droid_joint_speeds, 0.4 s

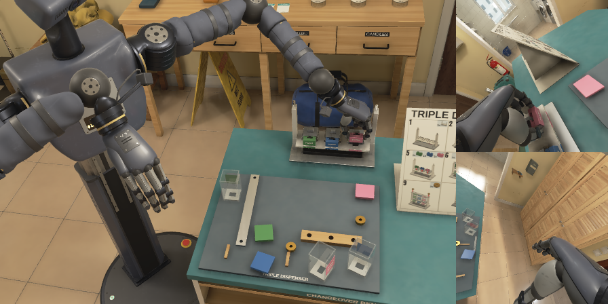R joints 112 30 -79 112 -101 97 -100, 484 -58 445, 0 0 -100, 100 0 0, 96, tips 15 -12 123, 21 106 124, 4 106 125, -13 107 122, -28 104 102. L joints 68 88 -94 91 47 -41 68, 470 616 111, 2 4 -100, -79 -62 -3, 21, tips 15 -22 124, 17 -71 126, 6 -45 63, -10 -43 56, -22 -42 51. Torso joints 835. Base. Camera 1115 -274 1123, -60 39 -70, 63 77 -12

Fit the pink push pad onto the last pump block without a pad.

[0.00, 0.00, 0.00, 0.00, 0.00, 0.00, 0.00, 0.00, 0.000, 0.000, 0.000, 0.000, 0.000, 0.000, 0.000, 0.000, 0.000, 0.000, 0.000, 0.000, 0.000, 0.000, 0.000, -0.03, -0.02, -0.02, -0.03, -0.03, 0.04, 0.03, 0.94, 0.000, 0.000, 0.000, 0.000, 0.000, 0.000, 0.000, 0.000, 0.000, 0.000, 0.000, 0.000, 0.000, 0.000, 0.000, 0.000, 0.000, 0.000, 0.000]
